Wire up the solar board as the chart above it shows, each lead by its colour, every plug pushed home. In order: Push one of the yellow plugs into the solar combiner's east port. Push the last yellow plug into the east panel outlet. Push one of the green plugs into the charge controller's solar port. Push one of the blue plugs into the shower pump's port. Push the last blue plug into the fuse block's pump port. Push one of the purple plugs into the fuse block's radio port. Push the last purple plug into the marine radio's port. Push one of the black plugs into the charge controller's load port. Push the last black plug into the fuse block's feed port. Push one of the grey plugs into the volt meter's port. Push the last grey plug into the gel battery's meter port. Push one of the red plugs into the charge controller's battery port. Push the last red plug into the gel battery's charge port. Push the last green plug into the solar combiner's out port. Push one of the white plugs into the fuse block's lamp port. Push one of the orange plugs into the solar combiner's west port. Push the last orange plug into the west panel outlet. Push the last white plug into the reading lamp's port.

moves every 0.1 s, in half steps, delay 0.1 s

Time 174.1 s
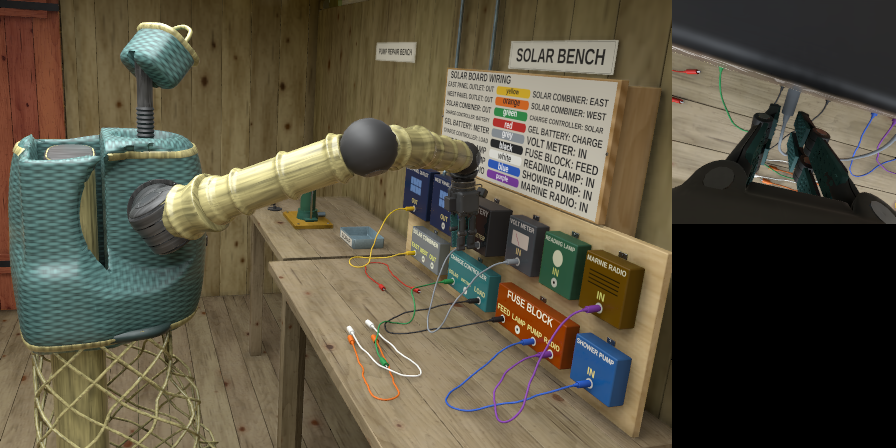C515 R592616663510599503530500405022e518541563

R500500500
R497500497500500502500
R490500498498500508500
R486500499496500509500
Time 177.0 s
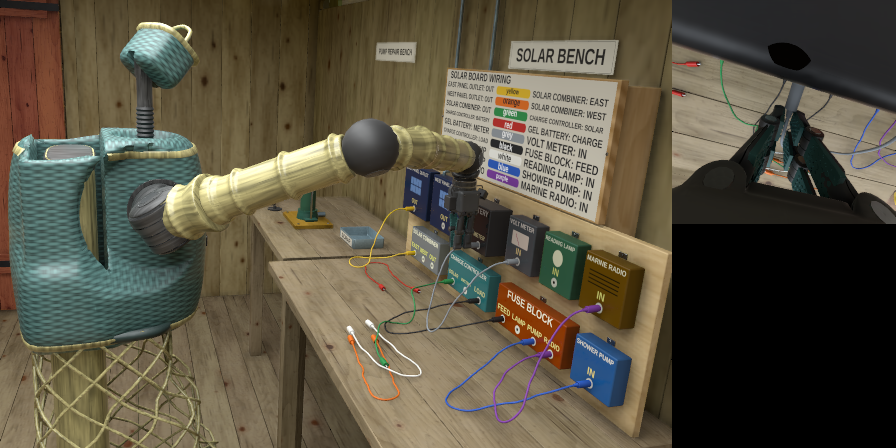C515 R591616663504600501530500404011e519541565

hold
hold
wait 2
R512502503
R521502505
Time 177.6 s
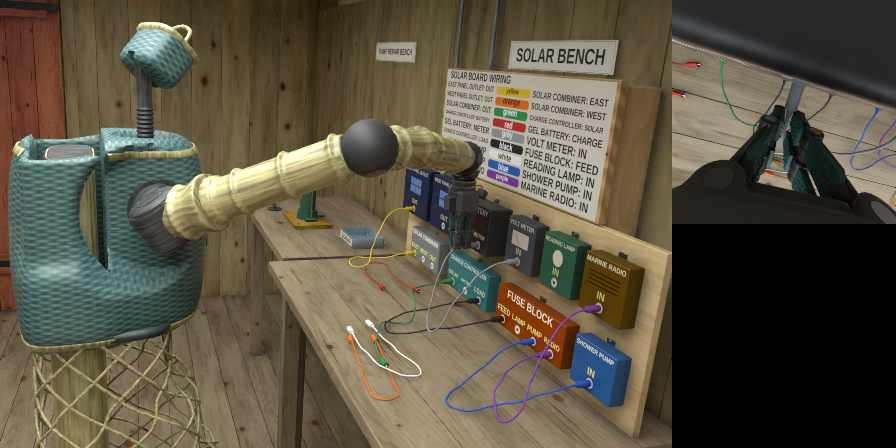C515 R591616663504600501530500405011e519541565

R529502509
R536502511
R536502511
hold
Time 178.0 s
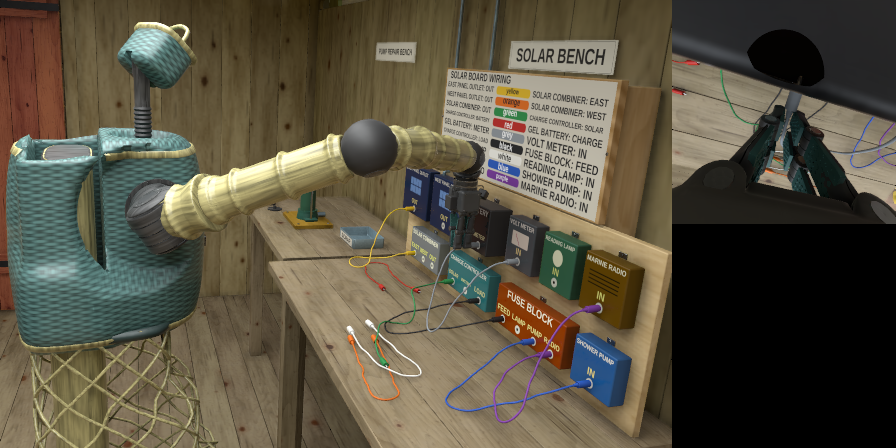C515 R591616663501600500530500405011e520542567

R525502506
R514504503
R508504502
R504502501
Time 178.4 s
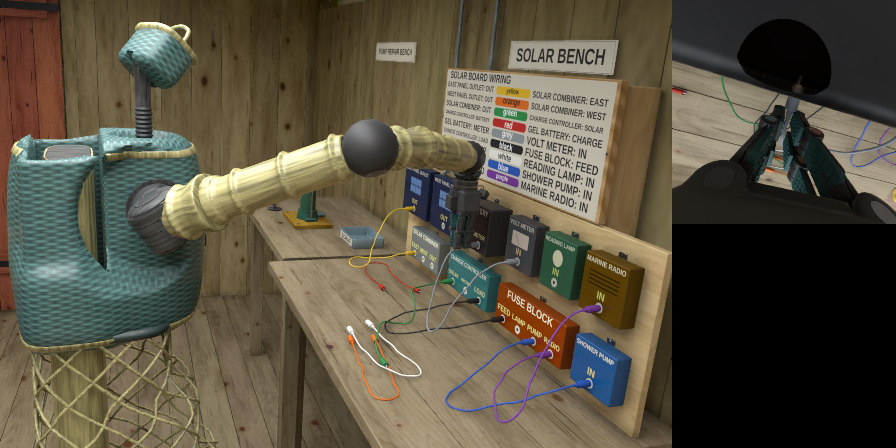C515 R591616663502600500530500404011e520542566

R503502503
R504502501
hold
hold
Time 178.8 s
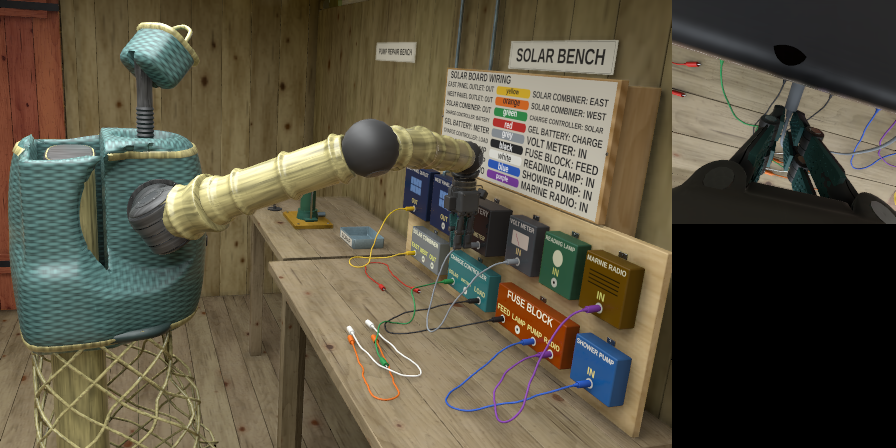C515 R591616663504600501530500404011e519542565

hold
hold
hold
R504502501500500498540
R502502500500500498540
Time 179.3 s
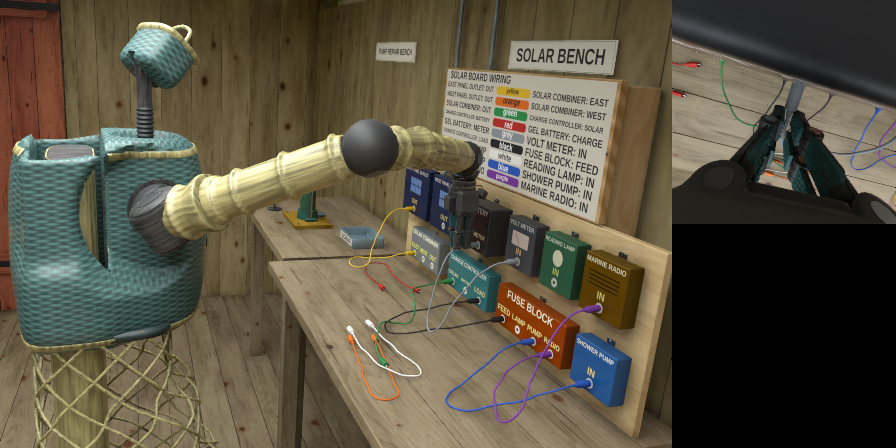C515 R591616663504600501530500405011e519542565

R504500501500500498540
R501500502
hold
hold
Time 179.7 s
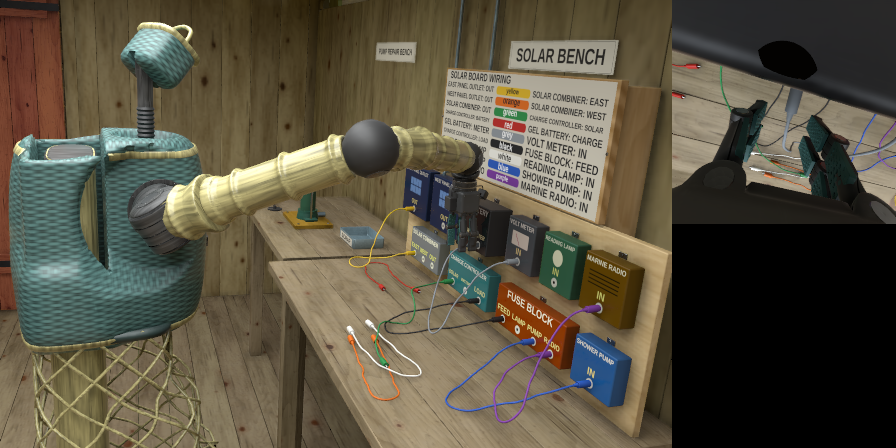C515 R591616663505600501530500405054e519542564

R483496496
R452490486
R425488477500504500500e471478451
R406492472500510500500
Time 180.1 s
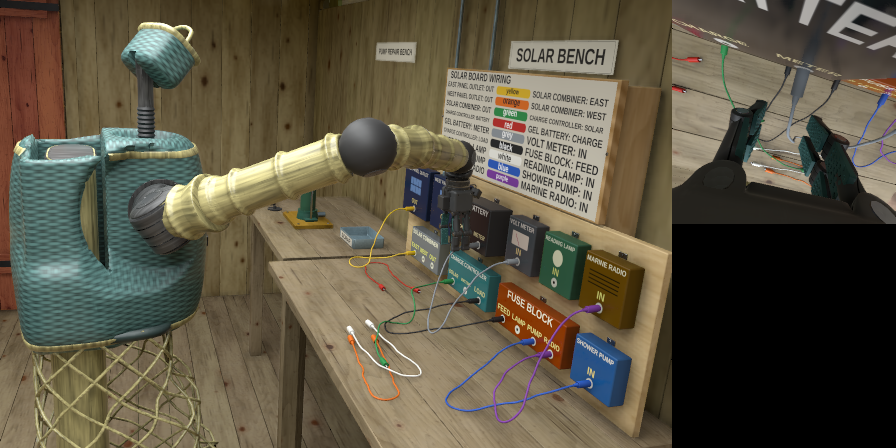C515 R584615661505600501529500404054e517540561

R400502473500516500500
R402514471500520502500
R405524470500524502500
R406532472500524502500
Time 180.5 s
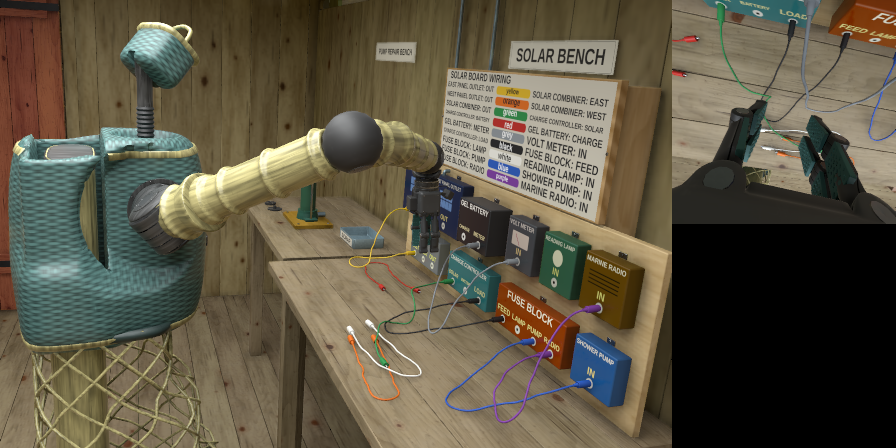C515 R563617654506600501517500401054e510537548

R406540478500524502500
R408546487500524500500
R414550505500524500500
R421554527500524502500
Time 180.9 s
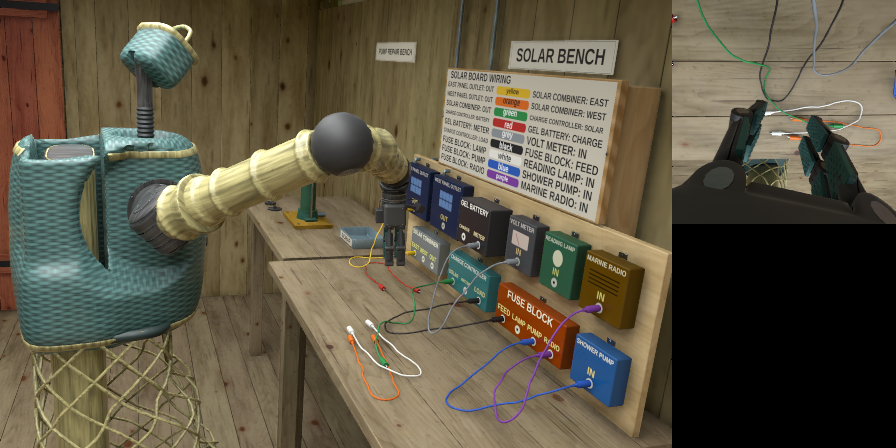C515 R542626650507600500498500400054e505537539

R438554550500524502500
R459550574500522500500
R477542589500522500500
R496532596500524500500
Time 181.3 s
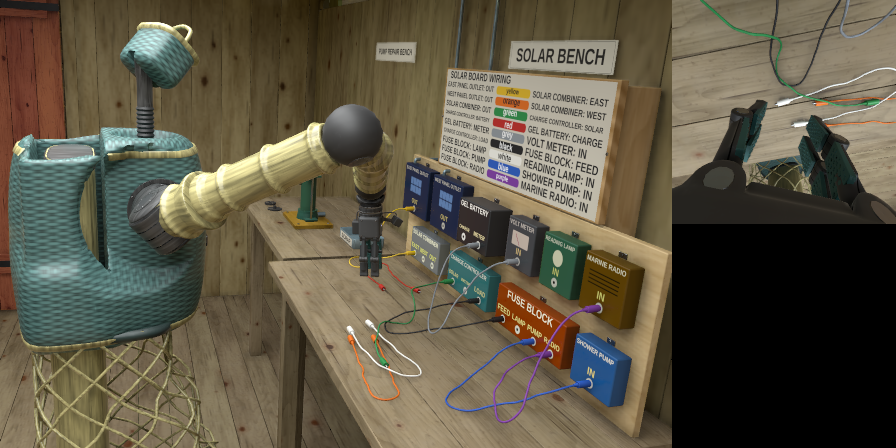C515 R530638663507600498480500402054e510534551

R510526598500524500500
R520520602500522500500
R526514601502522499500
R530512600502524499500
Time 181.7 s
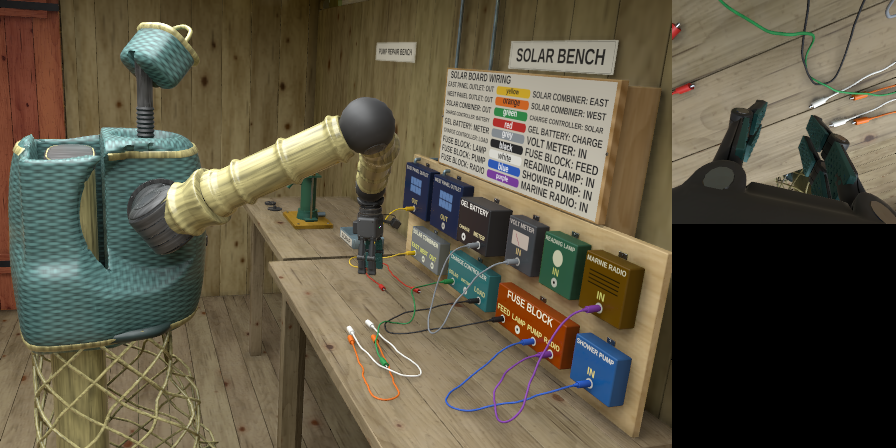C515 R533643685507600496463499407054e517532576

R535510598500524498500
R539508599500522498500
R541510597502522499500
R545514592500524498500
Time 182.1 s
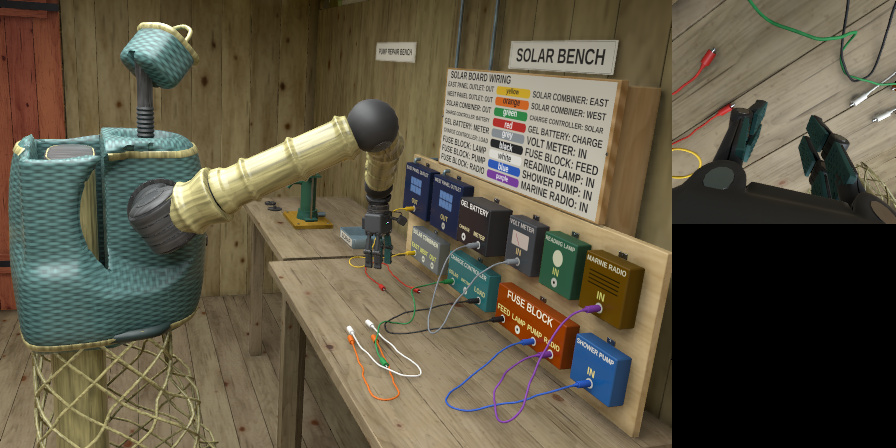C515 R540646706506600495447499415054e522534600

R550518589500524498500
R553526585500522498500
R559534579500522498500
R563542570500524498500
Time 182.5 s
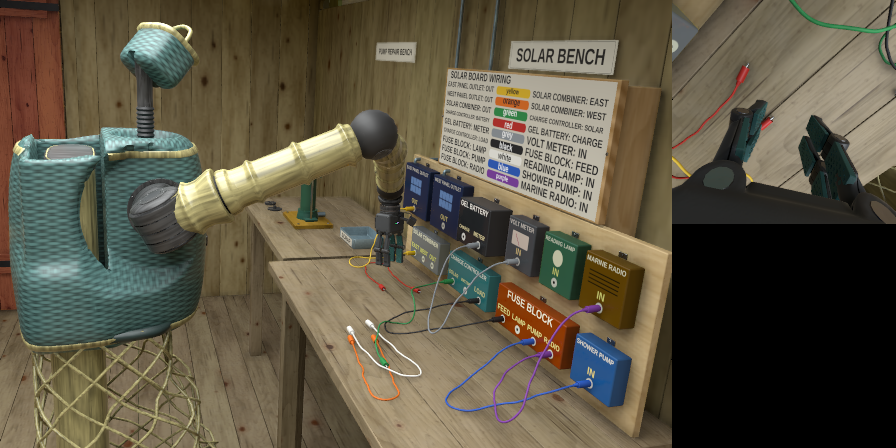C515 R551651726506600493432498427054e524541621

R563548559503522497500
R562552547503520497500
R556548533500518498500
R545540520500512498500
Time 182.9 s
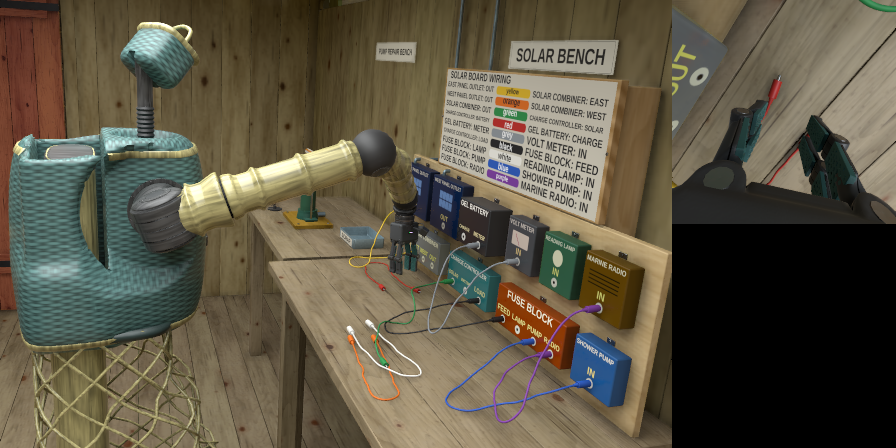C515 R564662738505600492421499439054e525554637

R529526509500506498500
hold
hold
R500498498500500498500
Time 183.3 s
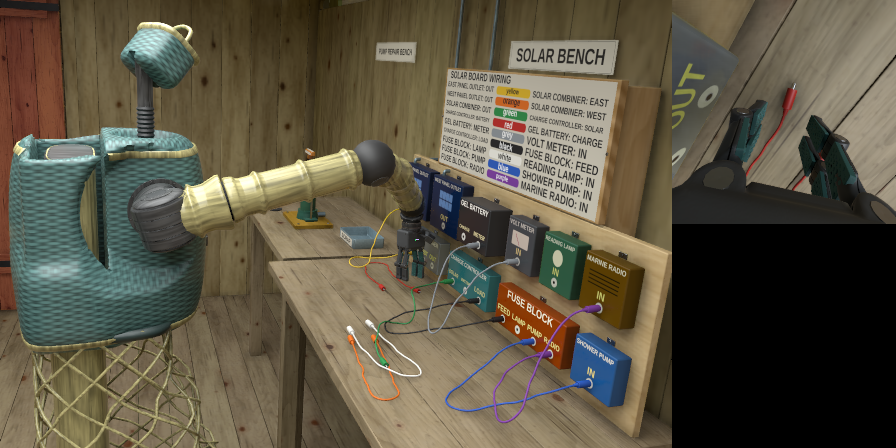C515 R569667740505600492418499442054e526561642

hold
hold
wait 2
R502498499
hold
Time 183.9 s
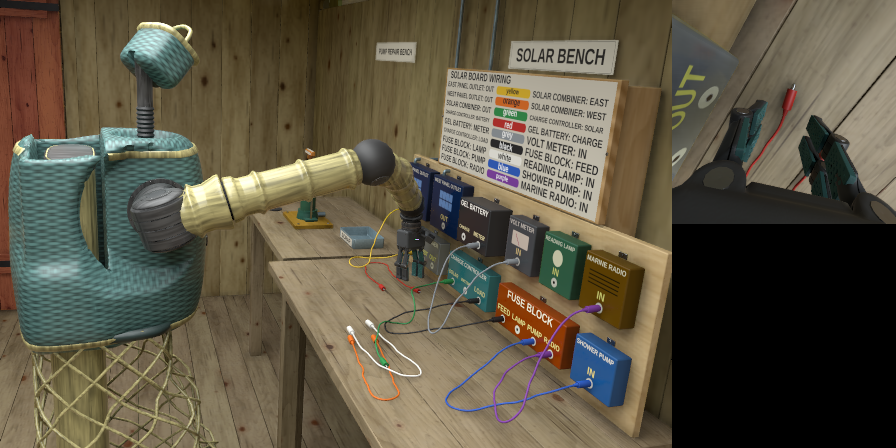C515 R570667740505600492418500443054e526561642

hold
hold
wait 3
R500516498500502500469e499504504
R503534495500504500500e500512506
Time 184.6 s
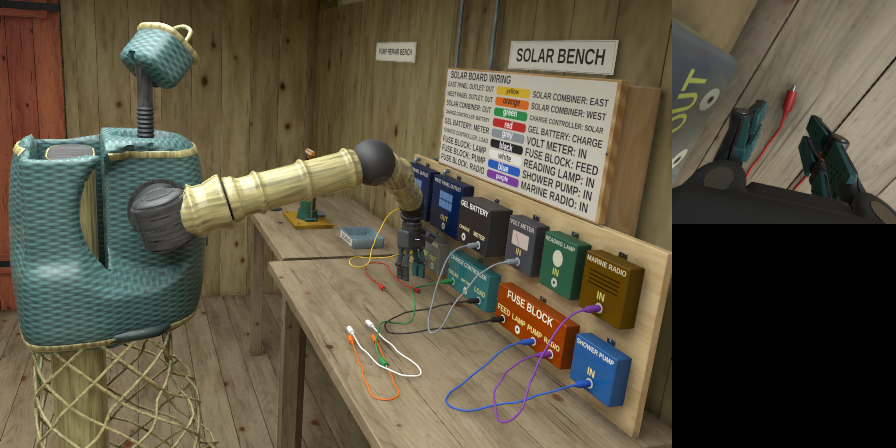C515 R570667740505600492418500443054e526561642

R503538497
R502532500
R498522500
R498512500
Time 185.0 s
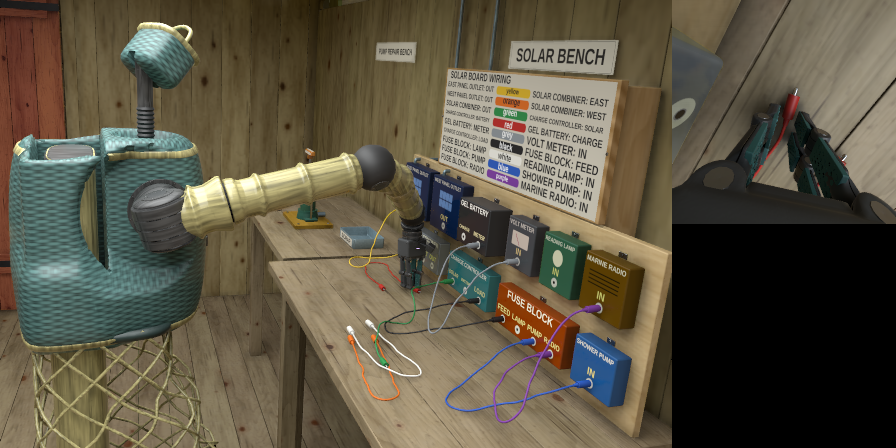C515 R570676739505600491417499444023e527565643

hold
hold
R497498503
R495496505
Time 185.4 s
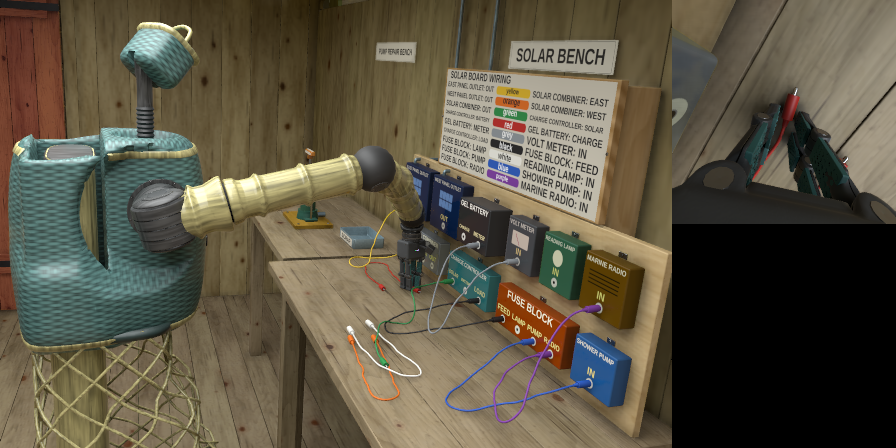C515 R570676739505600492417500444023e527565643

R495498505
R495502503
R496504501
R498502501
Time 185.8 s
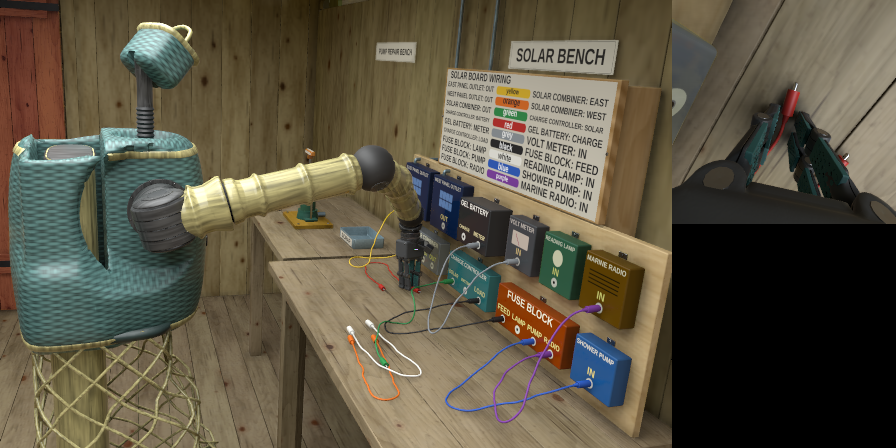C515 R569676740505600492417500444023e526565644

hold
hold
R502498499
R505496497
R505498495
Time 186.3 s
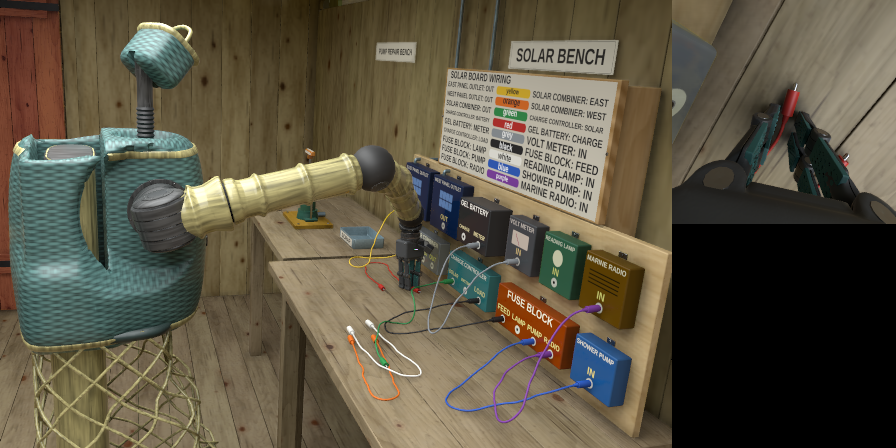C515 R569676740505600492417500444023e526565644

R505504497
hold
hold
R502502500500500500490
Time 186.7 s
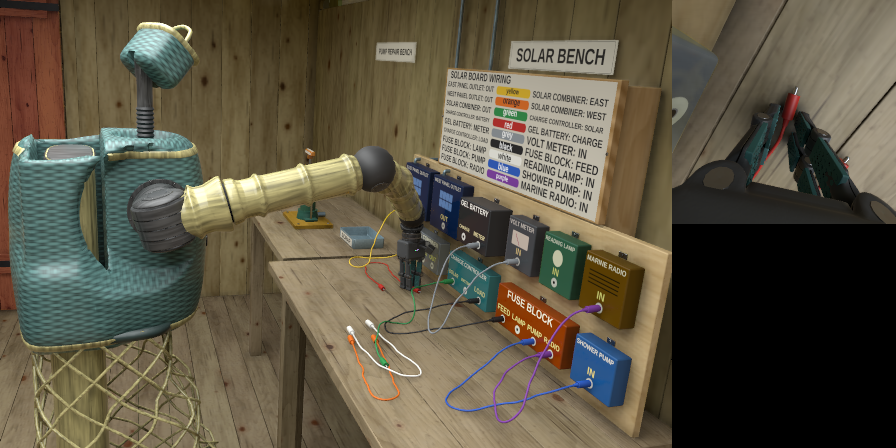C515 R570676739505600492417500444023e527565643

R500502500500500500490
R500502500500500500478
hold
hold
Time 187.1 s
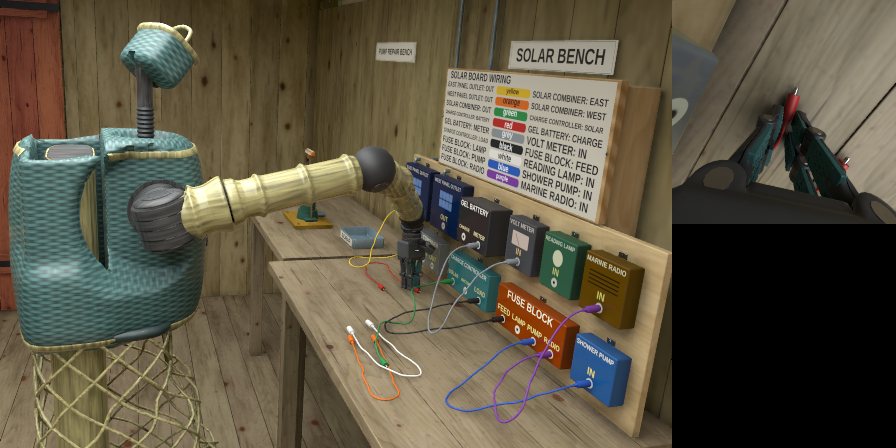C515 R570676739505600492417500444014e527565643

hold
R498496500
R491476496500498500500
R482452491498492501500
R475434485494482507500
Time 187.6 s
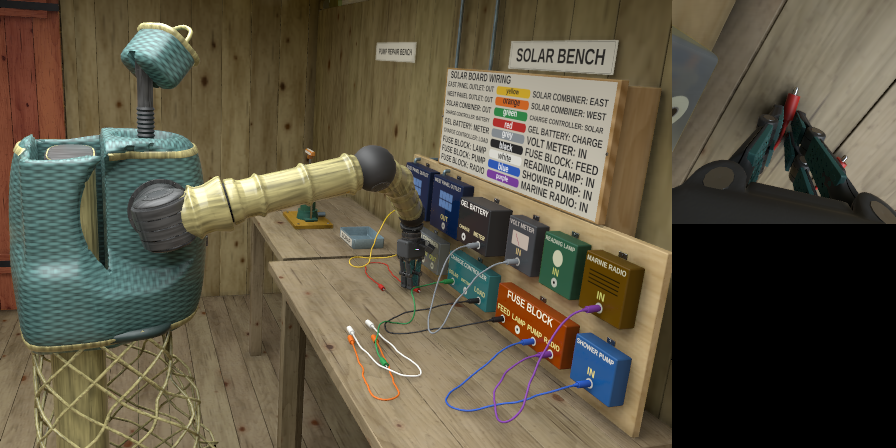C515 R569672738505600492418499443013e526561641

R471430482491472510500
R473432477489468512500
R473434468489468512500
R473436460487466511500
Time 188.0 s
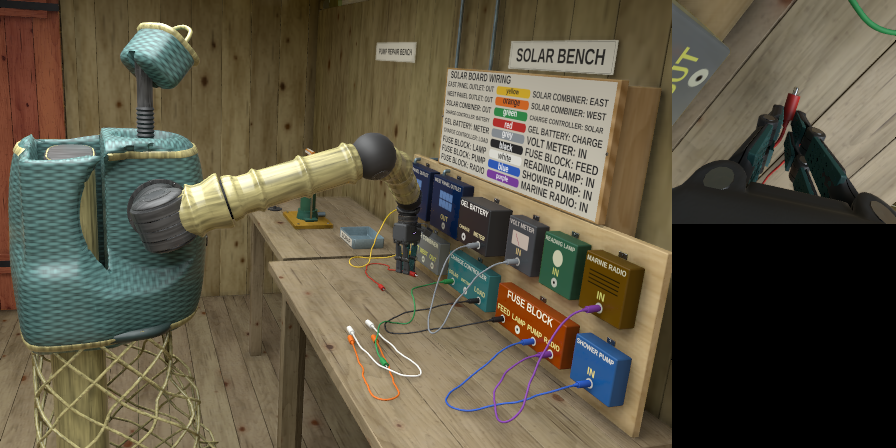C515 R564659735502599487430492429013e526555637

R475444450487466509500e493460469
R478458439487468509500
R483468430485468509500
R488482425486468507500
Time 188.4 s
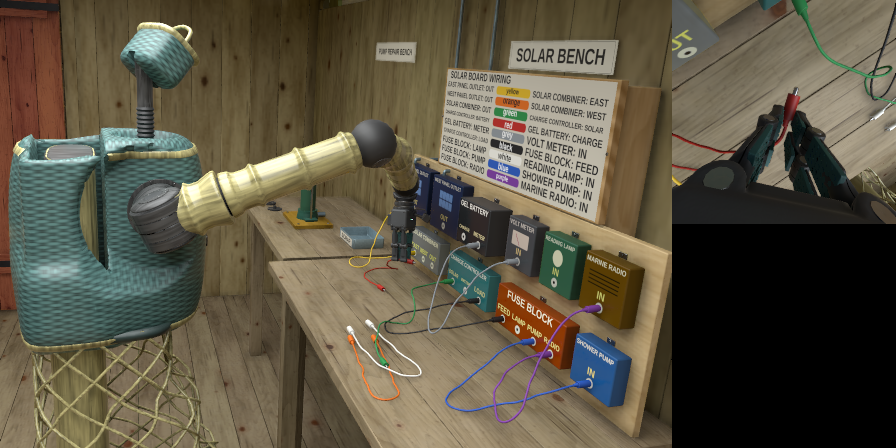C515 R558647722499597477453480414013e525546626

R495490422484466506500
R499498421484466506500
R507506421484468504500
R515512423485468502500
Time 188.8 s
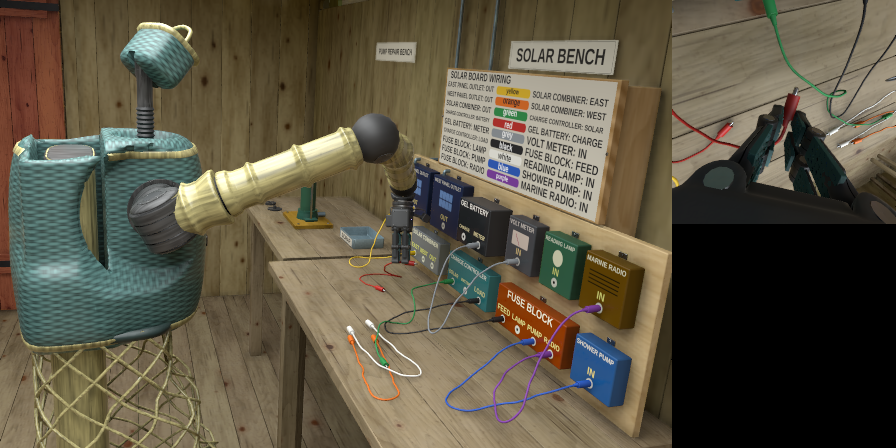C515 R557645707502595468475470408013e525543618

R522518429485468502500
R533526436484468500500
R541532444484466500500
R552532457486466499500
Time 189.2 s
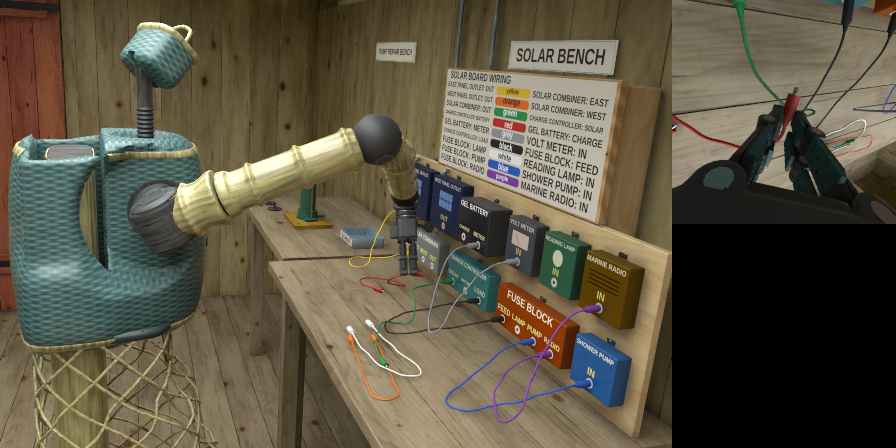C515 R562649691510591459498459409013e526543611

R561530470486468499500
R570524485486470497500
R572520500489472495500
R562516509493482496500
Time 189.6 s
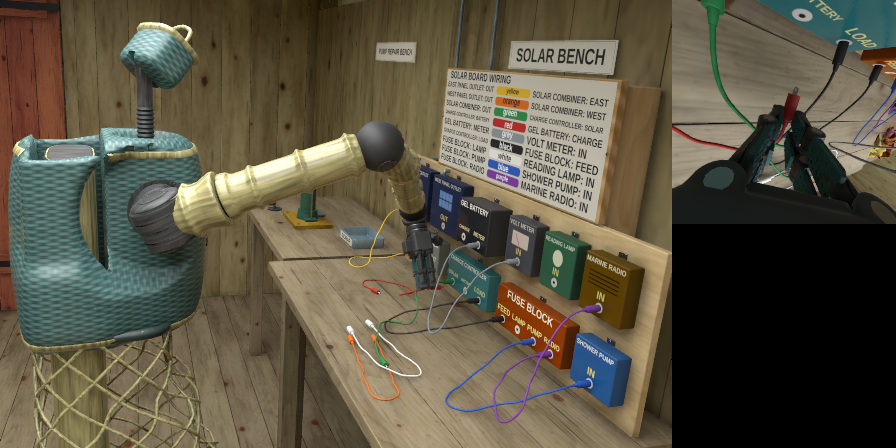C515 R576655683521586453520450416013e527547611

R547512512
R527506509
hold
hold
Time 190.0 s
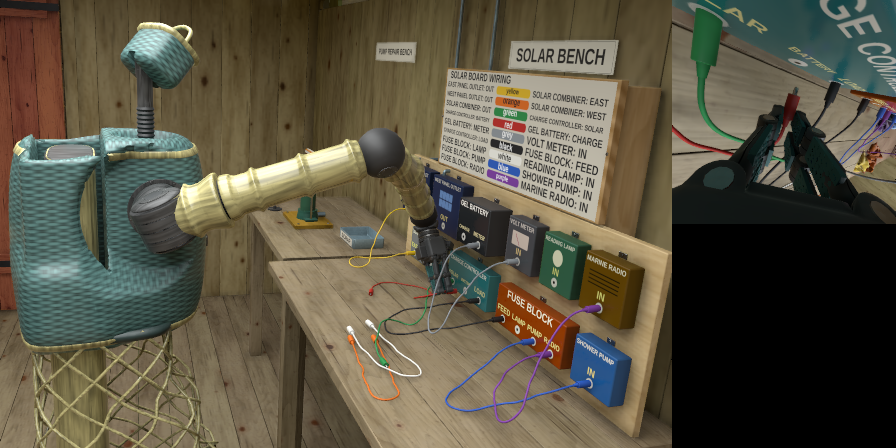C515 R586658685525584452526447419013e528551616

hold
hold
hold
hold
